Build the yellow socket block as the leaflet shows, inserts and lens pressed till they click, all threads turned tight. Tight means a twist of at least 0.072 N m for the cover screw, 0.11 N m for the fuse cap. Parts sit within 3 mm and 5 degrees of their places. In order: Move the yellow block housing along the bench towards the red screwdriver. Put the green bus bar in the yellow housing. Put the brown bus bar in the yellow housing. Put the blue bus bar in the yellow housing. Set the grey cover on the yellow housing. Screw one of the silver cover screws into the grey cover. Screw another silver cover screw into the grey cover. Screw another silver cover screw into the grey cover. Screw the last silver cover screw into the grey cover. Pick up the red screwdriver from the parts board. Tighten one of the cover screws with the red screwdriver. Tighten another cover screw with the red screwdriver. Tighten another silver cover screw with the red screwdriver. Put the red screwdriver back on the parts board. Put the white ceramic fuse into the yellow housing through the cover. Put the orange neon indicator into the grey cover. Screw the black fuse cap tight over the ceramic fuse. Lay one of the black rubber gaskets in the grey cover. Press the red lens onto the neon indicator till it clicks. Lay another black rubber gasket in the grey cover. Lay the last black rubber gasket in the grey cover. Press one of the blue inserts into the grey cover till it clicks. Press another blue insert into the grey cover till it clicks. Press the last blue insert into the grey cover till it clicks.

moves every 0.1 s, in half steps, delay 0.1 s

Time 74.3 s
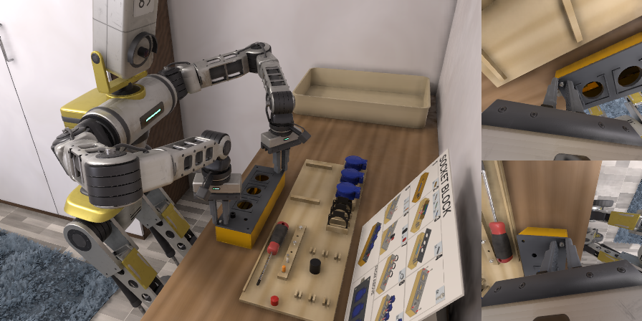C531 R484665448500600500400500507016e447592389 L526665506500600500414500449016e514599577

R500496500500396500500e500504500 L500496500500394500500
R500498500500394500500 L500498500500390500500
R500500500500394500500 L500500500500388500500e499490498
R500500500500392500500 L500500500500388500500
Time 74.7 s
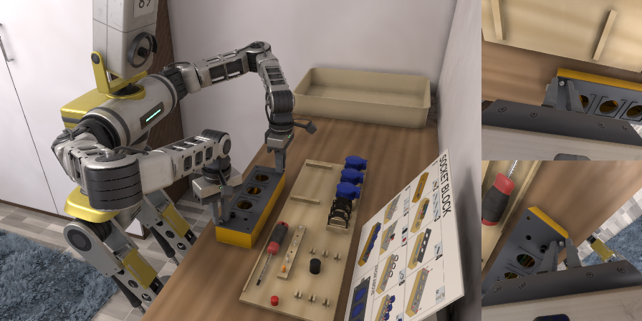C531 R484664448500600500420500439016e447593388 L526664506500600500471500404016e514599577

R500500500500392500500 L502500499500390500500
R500500500500394500500e499504498 L500500500500390500500e499490498
R500500500500394500500 L500500500500388500500
R500500500500392500500 L500500500500388500500
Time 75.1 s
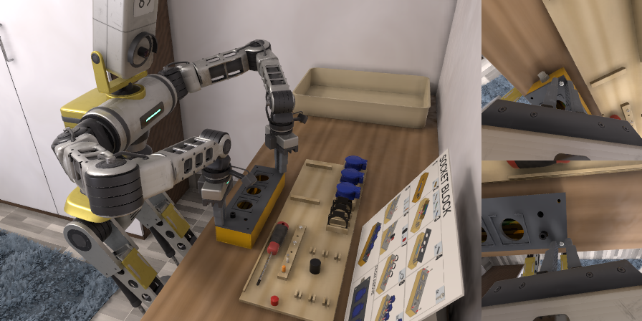C531 R484664448500600500489500401016e447595388 L526664506500600500552500414016e513596576

R500500500500392500500 L500500500500390500500e497488499
R500500500500394500500 L500500500500390500500
R500500500500394500500e500502500 L500500500500388500500
R500500500500394500500 L500500500500388500500
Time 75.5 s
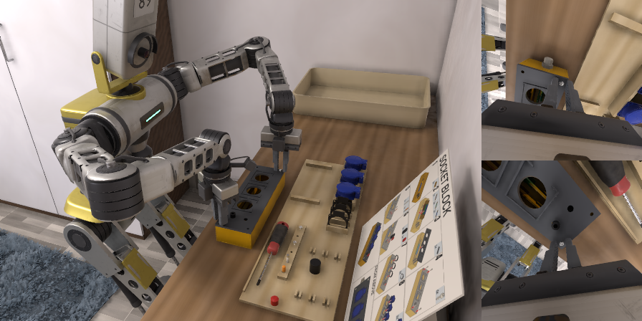C531 R484664448500600500564500423016e447597387 L526664506500600500598500481016e513594576

R500500500500394500500 L500500500500390500500
R500500500500392500500 L500500500500390500500e498488497
R500500500500392500500 L500500500500390500500
R500500500500394500500e500500500 L500498500500390500500
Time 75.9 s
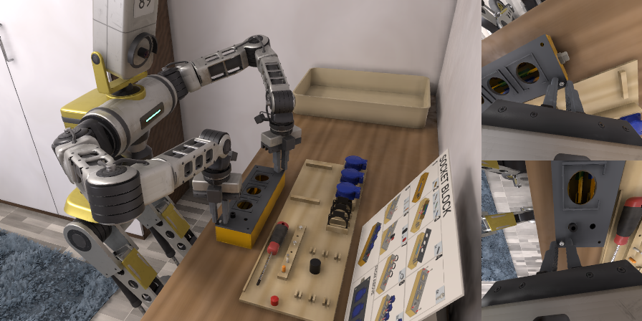C531 R484664448500600500600500494016e447598387 L526664506500600500579500561016e513593575

R500500500500394500500 L500500500500388500500
R500500500500394500500 L500500500500388500500
R500500500500392500500 L500500500500390500500e497484495
R500500500500392500500 L500500500500390500500
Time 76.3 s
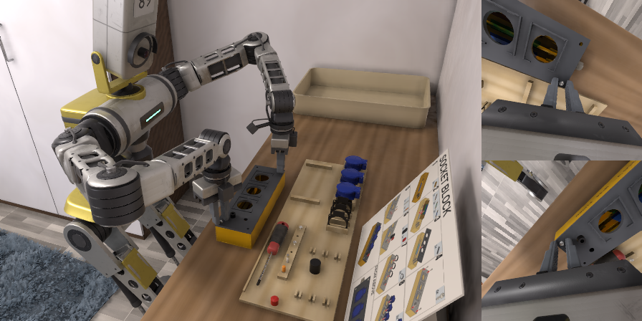C531 R484664448500600500574500568016e447599387 L526664506500600500508500600016e512591575

R500500500500394500500 L500500500500388500500
R500502500500394500500e500500500 L499500498500388500500
R500504500500394500500 L500502500500390500500
R500504500500400500500 L500504500500398500500e498486492
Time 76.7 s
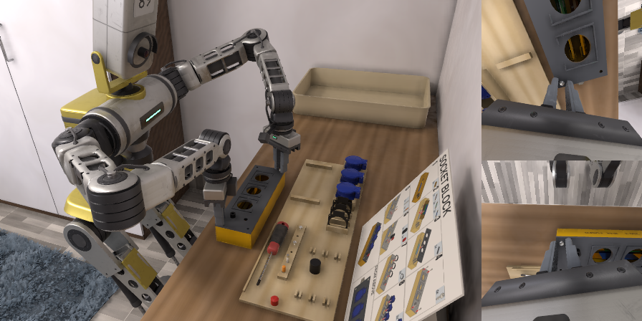C531 R484664448500600500502500600016e447600387 L526664506500600500431500572016e512588574

R500502500500438500500 L500504500501436502500
R500500500500478500500 L500502500500476500500
L500500500500496500500
hold
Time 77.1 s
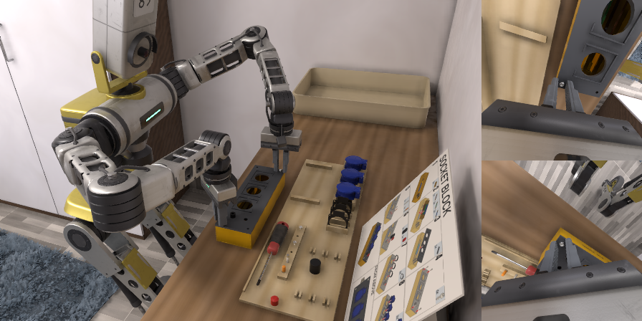C531 R484664448500600500455500589016e447601387 L526665506500600500405500530016e511586573

L500500500
R500502500
R500502500500500500484 L500500500500500500484
hold
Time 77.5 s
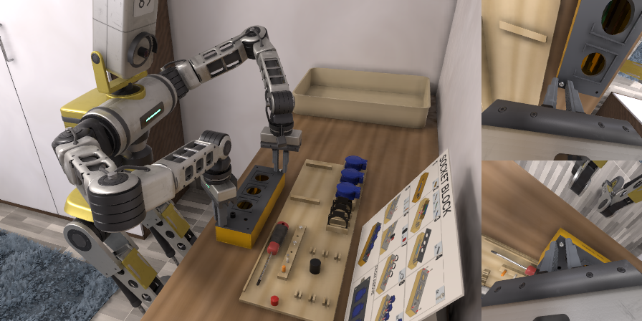C531 R484665448500600500455500589016e447601387 L526665506500600500405500531016e511586573

hold
hold
R500500500500508500500 L500500500500508500500
R500500500500546500500 L500500500500548500500
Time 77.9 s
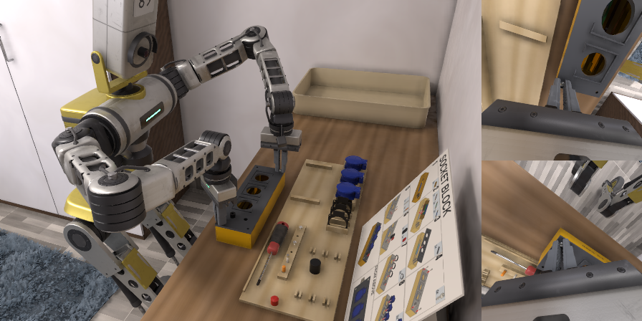C531 R484665448500600500456500590007e447601387 L526665506500600500405500531008e511586573

R500500500500584500500 L500500500500588500500
R500500500500602500500e502494503 L500500500500606500500
R500500500500606500500 L500500500500610500500
R500500500500608500500 L500500500500610500500
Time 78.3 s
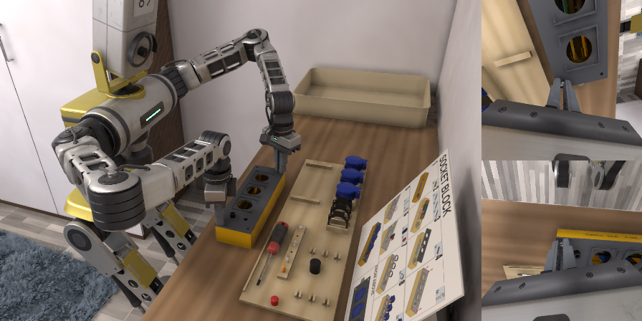C531 R484665448500600500517500599007e447601387 L526665506500600500443500582008e512588574

R500500500500608500500e499492503 L500498500500612500500e500508504
R500500500500606500500 L500498500500612500500
R500500500500606500500 L500498500500610500500
R500500500500608500500 L500498500500610500500
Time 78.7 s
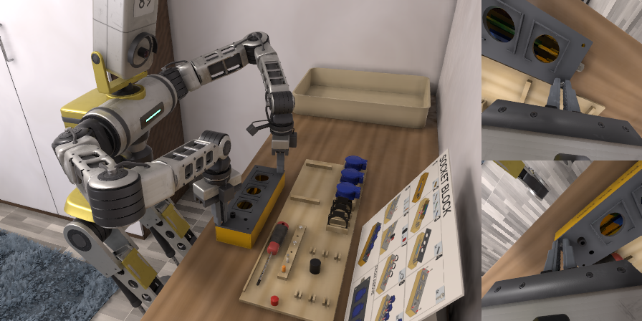C531 R484665448500600500583500556007e447599387 L526665506500600500524500597008e512591575

R500500500500608500500e501492502 L500498500500612500500e501506502
R500500500500606500500 L500498500500612500500
R500500500500606500500 L500498500500610500500
R500500500500606500500e497490499 L500498500500610500500
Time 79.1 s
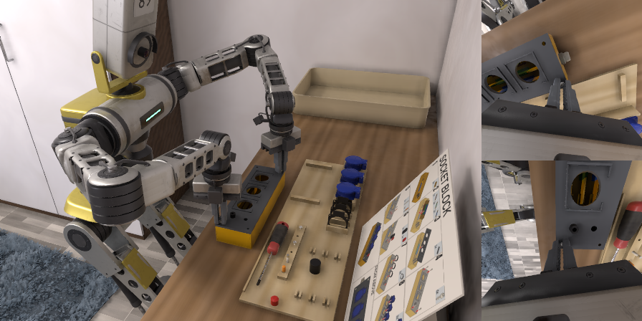C531 R484665448500600500598500479007e447598387 L526665506500600500588500547008e513593575

R500500500500608500500 L500498500500612500500e501506502
R500500500500608500500 L500498500500612500500
R500500500500606500500 L500498500500610500500
R500500500500606500500 L500498500500610500500
